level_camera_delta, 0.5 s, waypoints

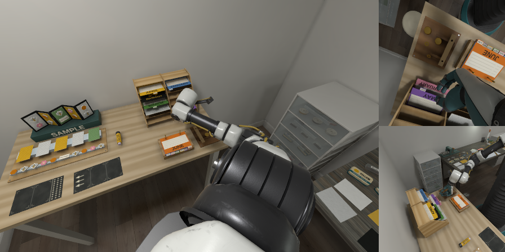R -12 602 645, -13 48 87, 6 88 -48, 13, tips 15 33 124, 24 60 125, 6 61 125, -10 40 66, -21 39 59. Base. Head -55 48. Camera 710, 0 74 67, 100 0 0

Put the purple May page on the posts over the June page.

R494540546500499499501t500499500i500500500m500500500r500500500l500500500 B500500500
